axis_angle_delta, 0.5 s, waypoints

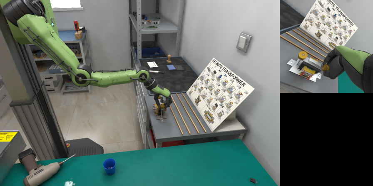R 651 -273 941, 1 -9 -100, 99 -17 3, 15, tips 9 31 124, 24 60 125, 7 62 125, -10 41 58. Base. Camera 393 -1006 1519, 15 83 -54, 98 -18 -1

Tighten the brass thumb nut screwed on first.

position: -0.1 -0.2 0.0; rotation: 0.56 -0.15 -0.81 25.0; gripper: 0.1; thumb: 1.5 3.7 -1.7; index: -0.3 -1.7 -0.7; middle: -0.2 -1.7 -0.8; ring: 0.0 0.1 -0.2
base: 0.0 0.0 0.0
